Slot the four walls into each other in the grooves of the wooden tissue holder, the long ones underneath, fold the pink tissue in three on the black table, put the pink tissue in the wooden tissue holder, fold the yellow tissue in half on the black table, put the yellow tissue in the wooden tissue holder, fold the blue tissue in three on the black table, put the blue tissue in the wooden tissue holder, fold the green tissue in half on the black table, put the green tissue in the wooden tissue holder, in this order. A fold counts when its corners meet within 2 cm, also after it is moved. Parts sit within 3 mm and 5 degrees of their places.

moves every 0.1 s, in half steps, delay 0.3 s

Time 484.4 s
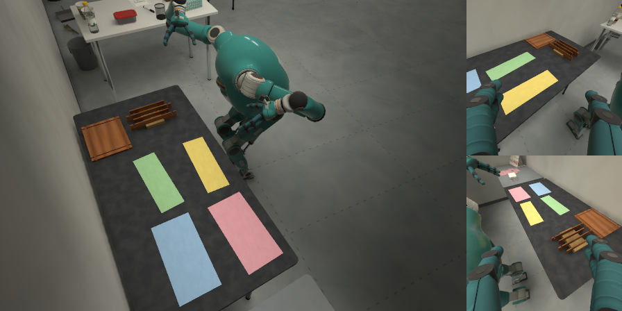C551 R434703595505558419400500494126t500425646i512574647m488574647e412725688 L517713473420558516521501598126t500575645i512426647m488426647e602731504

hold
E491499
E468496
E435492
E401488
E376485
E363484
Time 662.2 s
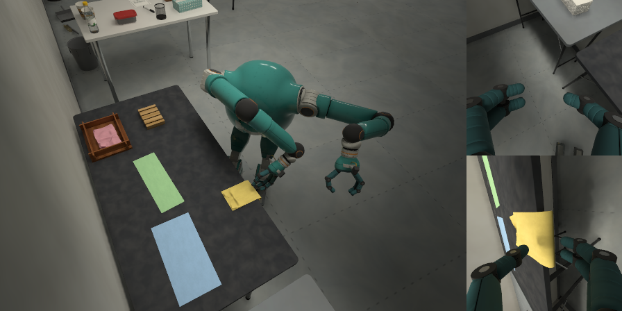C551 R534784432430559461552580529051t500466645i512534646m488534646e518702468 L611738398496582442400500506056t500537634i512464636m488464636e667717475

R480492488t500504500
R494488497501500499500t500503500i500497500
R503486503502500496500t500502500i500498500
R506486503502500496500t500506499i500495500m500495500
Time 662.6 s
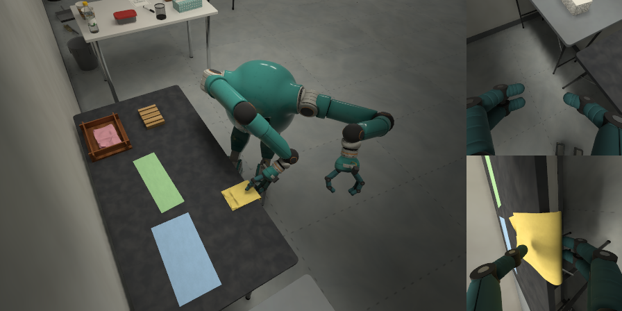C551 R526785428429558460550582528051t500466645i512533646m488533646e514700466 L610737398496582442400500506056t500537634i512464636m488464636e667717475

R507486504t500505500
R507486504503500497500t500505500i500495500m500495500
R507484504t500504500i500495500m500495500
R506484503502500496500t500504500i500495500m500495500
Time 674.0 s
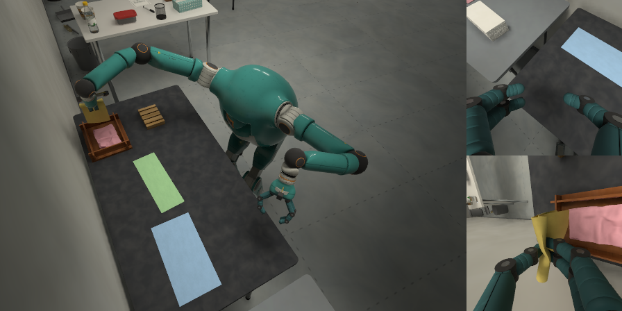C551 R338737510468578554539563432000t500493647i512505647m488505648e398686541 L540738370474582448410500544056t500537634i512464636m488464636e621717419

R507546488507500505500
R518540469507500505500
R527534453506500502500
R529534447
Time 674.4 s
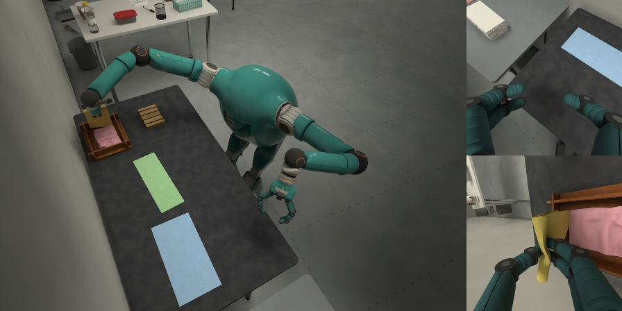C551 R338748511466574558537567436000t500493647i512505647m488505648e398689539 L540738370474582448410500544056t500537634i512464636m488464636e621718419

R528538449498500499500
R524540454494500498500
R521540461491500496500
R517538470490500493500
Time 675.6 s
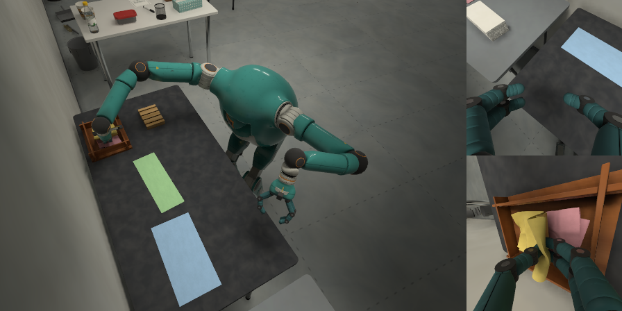C551 R349770491470581551540559430000t500493647i512505647m488505648e398697526 L540738370474582448410500544056t500537634i512464636m488464636e621717419

R500498500496500498500t500516492i500489495
R500498500492500494500t500508495i500496497m500493496
R500496500486500492500t500495498i500508499m500506498
R500496500482500490500t500487499i500515499m500514498
R500496500481500489500t500485500i500516500m500516499
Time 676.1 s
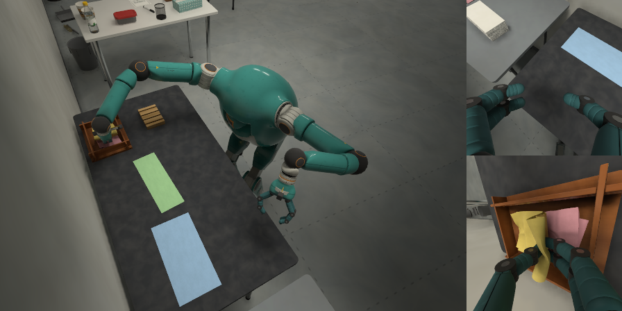C551 R350770491472583548541556428000t500492646i512505647m488505648e397697527 L540738370474582448410500544056t500537634i512464636m488464636e621717419

R499496502481500489500t500489500i500510500m500512500
R499498502484500491500t500496500m500505500
R500496500488498493500t500497500i500504500m500505500
R502486496488498493500t500489500i500512500m500512500
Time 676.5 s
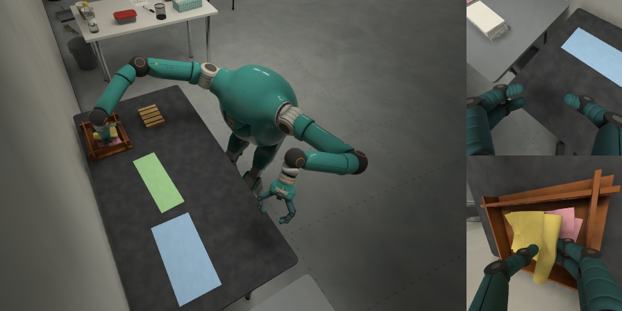C551 R350769491478590537545543421023t500479645i512519646m488519646e396696534 L540738370474582448410500544056t500537634i512464636m488464636e621718419

R502472496484500491500t500481500i500520500m500519500
R504460495481498489500t500483500m500517500e502480527
R504456495480492487500t500489500i500511500e503480529
R503470497486474487500e500492526
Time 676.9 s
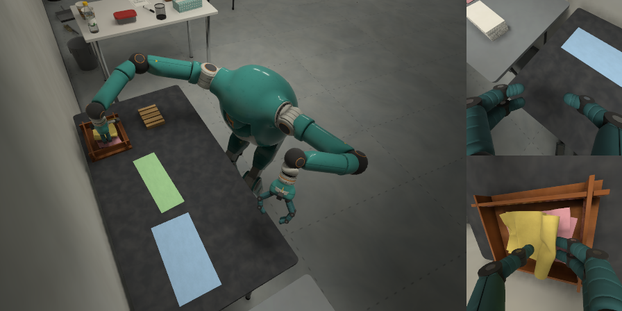C551 R350766490484595527548532418044t500469645i512530646m488530646e395695539 L540738370474582448410500544056t500537634i512464636m488464636e621718419

R500488500493456491500
R500496500497440492500
R499498502499430493500
R498498504499426491500
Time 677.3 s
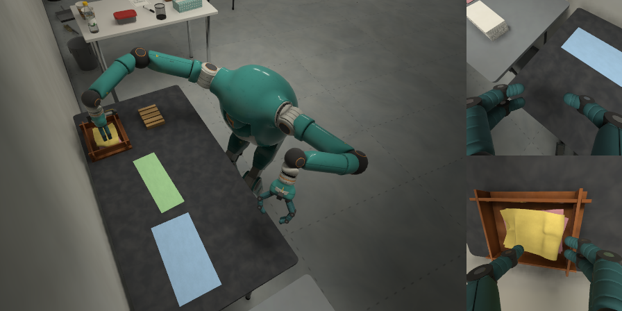C551 R351760489489598515564518425065t500458645i512540646m488540646e396693545 L540738370474582448410500544056t500537634i512464636m488464636e621718419

R498496504498426490500
R499496502498424490500
R499496502497424492500
R497496501497426492500e499500506
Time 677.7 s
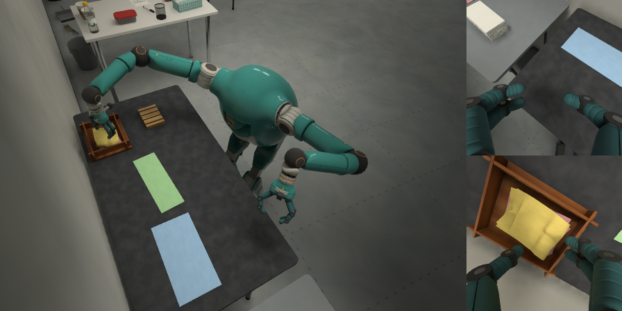C551 R351759490491599508594511468065t500458645i512540646m488540646e395694549 L540738370474582448410500544056t500537634i512464636m488464636e621718419

R497496503497428492500
R499498502499436493500
R499498502499448493500
R500498500500464496500
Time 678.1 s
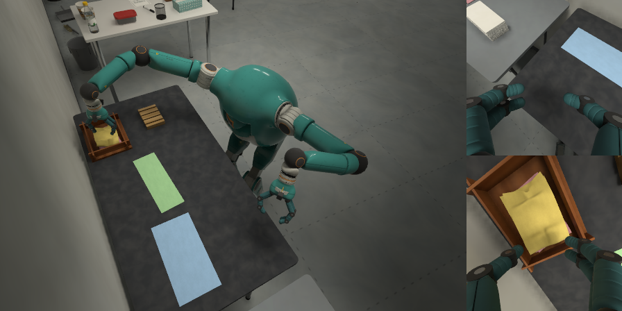C551 R350759490496600502598504521065t500458645i512540646m488540646e395695551 L540737370474582448410500544056t500537634i512464636m488464636e621717419

R500500500499476497500
hold
R497500501500496500500
hold
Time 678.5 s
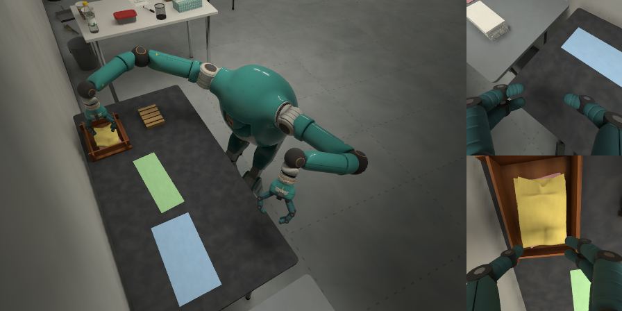C551 R351758490500600500587500549065t500458645i512540646m488540646e394696551 L540738370474582448410500544056t500537634i512464636m488464636e621717419

R500500500
hold
hold
R501518498
R502538496
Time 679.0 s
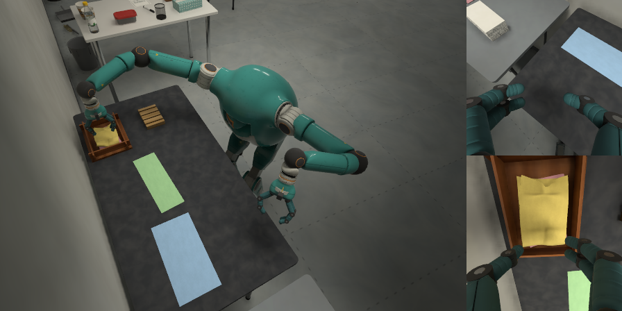C551 R350758490500600500586500550065t500458645i512540646m488540646e394696551 L540738370474582448410500544056t500537634i512464636m488464636e621717419

R502552494
R502552494
R502548496
R501542498
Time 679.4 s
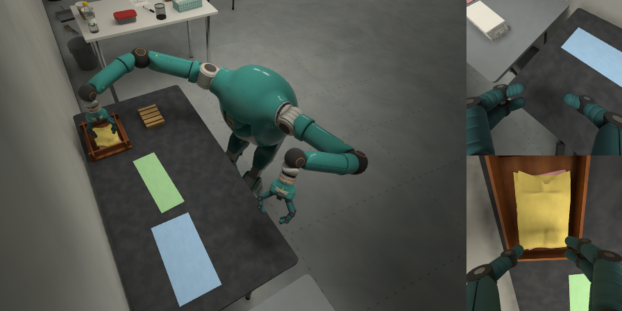C551 R351765489500600500586500550065t500458645i512540646m488540646e394698550 L540738370474582448410500544056t500537634i512464636m488464636e621717419

R498538499
R498534499
R500522500
R500504500500502500500
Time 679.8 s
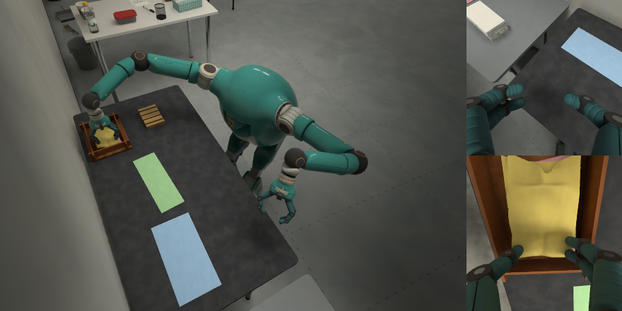C551 R351775489500600500586500550065t500458645i512540646m488540646e393701549 L540738370474582448410500544056t500537634i512464636m488464636e621717419

R499478502
R498456506500500500500e505478504
R488446523
R475450548
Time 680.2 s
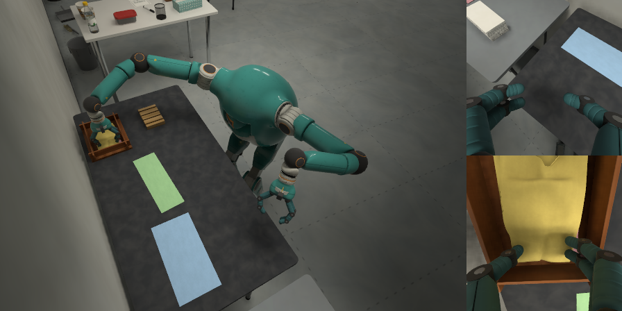C551 R351776489501600500587499550065t500458645i512540646m488540646e393702549 L540738370474582448410500544056t500537634i512464636m488464636e621718419

R457470575
R449490589
R451508583
R462518564
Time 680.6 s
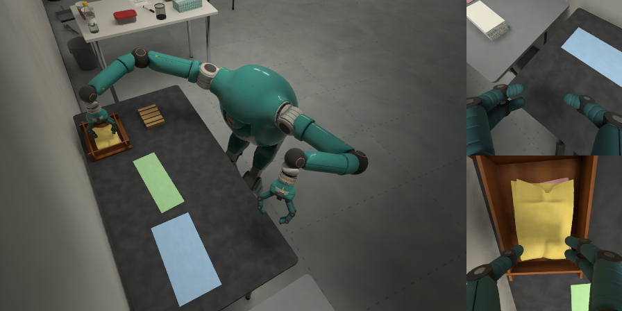C551 R345766498500600500587500550065t500458645i512540646m488540646e394699555 L540738370474582448410500544056t500537634i512464636m488464636e621717419

R477530538
R488540517
R496546505
R500542500
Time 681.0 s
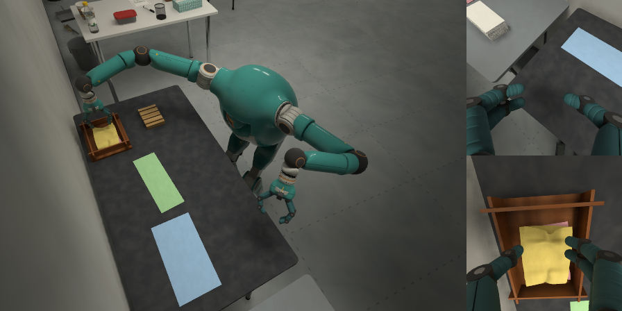C551 R337769512501600500587499550065t500458645i512540646m488540646e394701560 L540738370474582448410500545056t500537634i512464636m488464636e621717419

R501524498
R501504498
R501482498
R503462499
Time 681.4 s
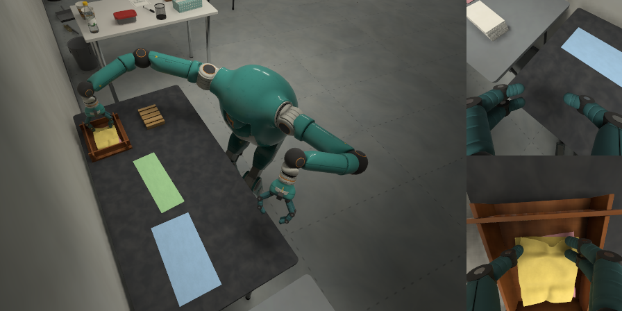C551 R337778513501600500587499550065t500458645i512540646m488540646e393704560 L540738370474582448410500544056t500537634i512464636m488464636e621717419

R503444497
R506434496499500502500
R516432494497504507500
R528440490494510513500
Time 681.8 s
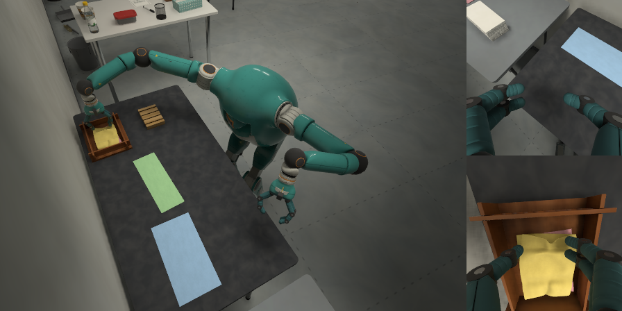C551 R337770512501600500587499550065t500458645i512540646m488540646e394702561 L540737370474582448410500544056t500537634i512464636m488464636e621717419

R538454488491516520500
R543468486490520524500
R547476487489520526500
R548478486489520526500
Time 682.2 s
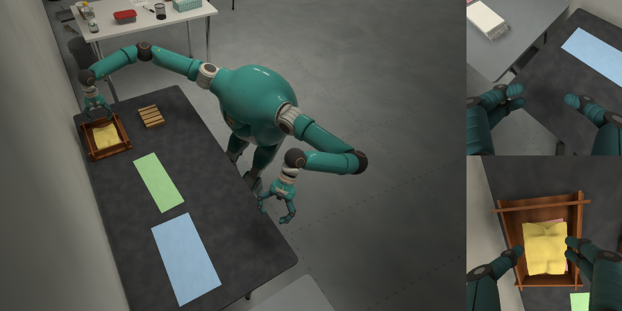C551 R342758510490599497589510544065t500458645i512540646m488540646e397698570 L540738370474582448410500544056t500537634i512464636m488464636e621717419

R548476486490520524500
R545478487491518522500
R535482489494514519500
R525488491494512515500
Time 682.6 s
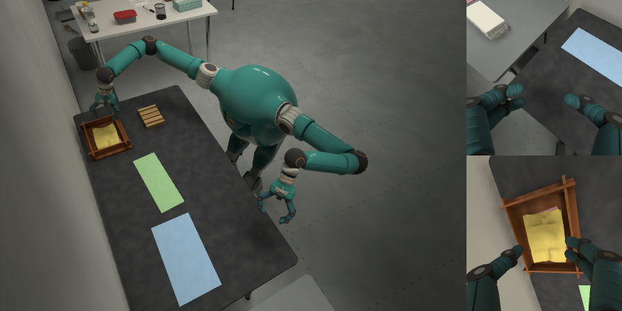C551 R352752507470595492590531529065t500458645i512540646m488540646e400698581 L540738370474582448410500544056t500537634i512464636m488464636e621717419

R513492495
R505498498499502502500
hold
hold
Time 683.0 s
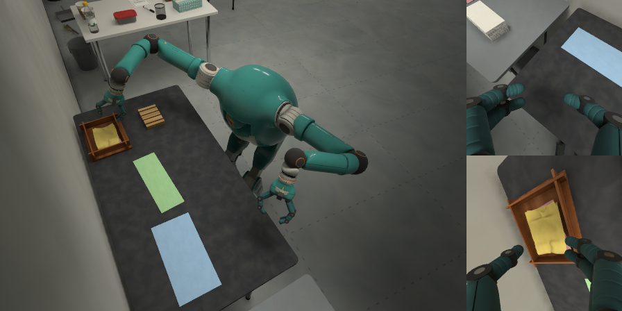C551 R357749505459590490588543520065t500458645i512540646m488540646e402698584 L540738370474582448410500544056t500537634i512464636m488464636e621717419

hold
B501503503
B504508509
B507514516
B510519522
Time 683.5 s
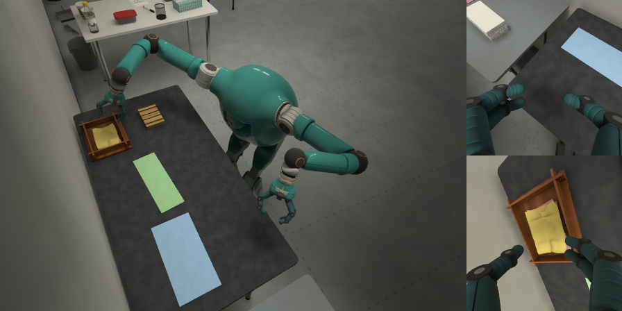C551 R357749505458590490588543520065t500458645i512540646m488540646e402698583 L540737370474582448410500544056t500537634i512464636m488464636e622717419

B513524527
B515528531
B516532535
B517535538
